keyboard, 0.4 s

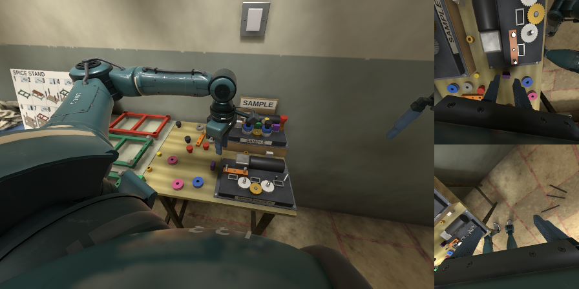R 458 215 226, 0 100 0, 81 0 -58, 110. L 16 345 345, 0 100 0, -49 1 -87, 28. Base. Camera 478, 0 69 72, 100 0 0

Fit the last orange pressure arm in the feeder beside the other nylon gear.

L> a20 r9 w37 e16
